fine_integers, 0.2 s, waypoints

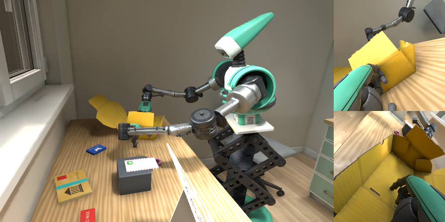R 556 -122 16, 1 0 -100, -1 100 0, 55, tips 9 0 124, 15 96 125, 6 44 74, -10 40 66, -22 39 59. L 571 144 20, -3 -46 -89, 4 88 -47, 28, tips 15 -17 107, 16 -77 108, 6 -44 74, -10 -41 66, -22 -39 60. Base. Camera 408 1104 495, 2 -95 -31, -100 -3 5
55572,-12191,1592,-86,31351,17,5548,884,-47,12422,1541,9610,12543,603,4392,7376,-971,3994,6600,-2176,3948,5925,57096,14388,1999,-747,-30265,7462,2825,1545,-1700,10687,1597,-7692,10802,617,-4358,7441,-971,-4055,6607,-2157,-3931,5973,0,0,0

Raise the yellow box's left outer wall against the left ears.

55474,-12302,-26,-156,31489,-57,4091,1234,353,12474,1633,9497,12534,606,4395,7297,-1046,3998,6591,-2161,3949,5932,57210,12769,1829,-737,-30280,7396,2840,1548,-1708,10685,1602,-7724,10811,618,-4359,7450,-1047,-4055,6560,-2140,-3933,5982,12,0,-3
